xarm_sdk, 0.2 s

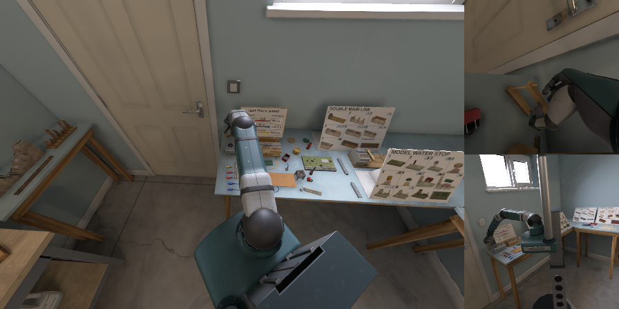R 751 -340 63, 1 -38 -92, 100 2 0, 19, tips 16 23 106, 17 71 108, 6 43 74. Base. Camera 4 132 858, 53 -34 -78, -54 -84 0
arm.set_servo_cartesian([750.8, -340.0, 63.4, -179.9, 22.4, 91.2])
arm.set_gripper_position(172)
arm.move_thumb(16.3, 22.8, 106.2)
arm.move_index(16.7, 71.0, 107.9)
arm.move_middle(6.2, 43.5, 74.3)
base.move(0.0, 0.0, 0.0)

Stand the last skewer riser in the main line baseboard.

arm.set_servo_cartesian([750.9, -340.0, 61.3, -180.1, 22.2, 91.3])
arm.set_gripper_position(174)
arm.move_thumb(16.4, 23.5, 106.2)
arm.move_index(16.4, 71.1, 107.9)
arm.move_middle(6.2, 43.5, 74.4)
